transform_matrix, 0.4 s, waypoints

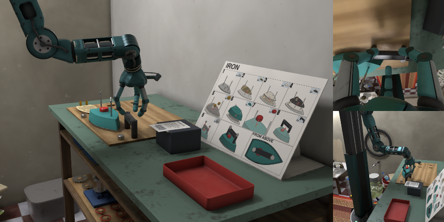R 467 78 93, -3 0 -100, -43 -90 2, 54, tips 0 -35 153, 31 18 152, -31 18 152. Base. Camera 238 -1181 440, 26 93 -26, 96 -27 1
matrix: 0.902 -0.430 -0.033 0.467 -0.430 -0.903 -0.002 0.078 -0.029 0.016 -0.999 0.093; gripper: 0.054; thumb: 0.000 -0.035 0.153; index: 0.031 0.018 0.152; middle: -0.031 0.018 0.152
base: 0.000 0.000 0.000

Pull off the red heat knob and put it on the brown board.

matrix: 0.899 -0.438 -0.023 0.438 -0.438 -0.899 0.001 0.124 -0.021 0.010 -1.000 0.154; thumb: 0.000 -0.036 0.152; index: 0.031 0.018 0.153; middle: -0.031 0.018 0.153
